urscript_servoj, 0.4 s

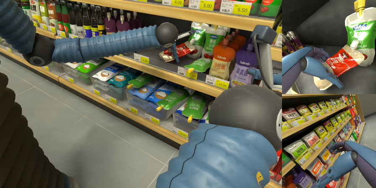R joints 30 24 -35 106 3 -32 110, 797 -17 657, 45 86 -26, 89 -46 0, 116, tips 15 -27 139, 23 111 142, 6 111 142, -11 111 137. L joints 22 21 -4 88 148 85 -72, 740 581 441, 39 28 -88, 18 -96 -22, 84, tips 14 10 143, 23 -89 142, 6 -88 142, -10 -92 138. Torso joints 209. Camera 468 -317 866, 10 81 -58, 99 -13 -2
servoj([0.5263, 0.4267, -0.6151, 1.8448, 0.0470, -0.5590, 1.9209]) # right
rq_move(0) # right
set_thumb([0.015, -0.027, 0.139]) # right
set_index([0.023, 0.111, 0.142]) # right
set_middle([0.006, 0.111, 0.142]) # right
set_ring([-0.011, 0.111, 0.137]) # right
servoj([0.3799, 0.3737, -0.0669, 1.5301, 2.5790, 1.4822, -1.2554]) # left
rq_move(71) # left
set_thumb([0.014, 0.010, 0.143]) # left
set_index([0.023, -0.089, 0.142]) # left
set_middle([0.006, -0.088, 0.142]) # left
set_ring([-0.010, -0.092, 0.138]) # left
set_torso([0.209])

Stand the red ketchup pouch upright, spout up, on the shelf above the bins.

rq_move(102) # left
set_thumb([0.015, 0.003, 0.142]) # left
set_index([0.023, -0.080, 0.142]) # left
set_middle([0.006, -0.080, 0.142]) # left
set_ring([-0.010, -0.084, 0.138]) # left
